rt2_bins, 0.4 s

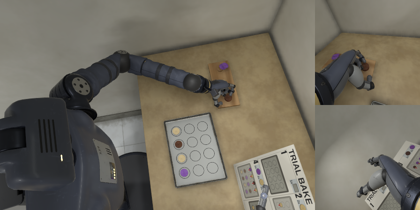R 557 -246 369, 81 56 17, 55 -83 11, 96, tips 15 -12 123, 21 106 124, 4 106 125, -13 107 122, -28 104 102. L 613 188 50, 21 -46 -86, -91 -42 0, 29, tips 16 -16 107, 16 -77 108, 6 -43 74, -10 -41 66, -21 -39 60. Camera 320 -185 1091, -1 40 -92, 95 -27 -12

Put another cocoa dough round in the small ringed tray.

0 128 128 128 128 128 128 0 128 128 128 128 128 128 128 128 128 128 128 128 128 128 128 139 139 124 130 128 128 177 128 128 128 128 128 128 128 128 128 128 128 128 128 128 128
